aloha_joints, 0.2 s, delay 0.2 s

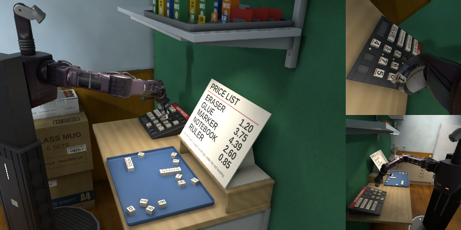R joints 82 90 -98 95 87 -40 -28, 438 -474 122, 4 -30 -95, 88 47 -11, 17, tips 13 23 104, 20 53 106, 5 54 105, -8 35 47, -18 35 43. Torso joints 697. Base. Camera -800 -1221 758, 80 45 -40, 49 -87 1
[1.436, 1.564, -1.714, 1.659, 1.517, -0.698, -0.484, 0.22, 0.013, 0.023, 0.104, 0.020, 0.053, 0.106, 0.005, 0.054, 0.105, -0.008, 0.035, 0.047, -0.018, 0.035, 0.043, 0.697, 0.000, 0.000, 0.000]

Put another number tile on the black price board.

[1.390, 1.253, -1.651, 1.357, 1.732, -0.712, -0.956, 0.03, 0.014, 0.037, 0.100, 0.019, 0.046, 0.103, 0.005, 0.047, 0.102, -0.008, 0.035, 0.047, -0.018, 0.035, 0.043, 0.697, 0.000, 0.000, 0.000]
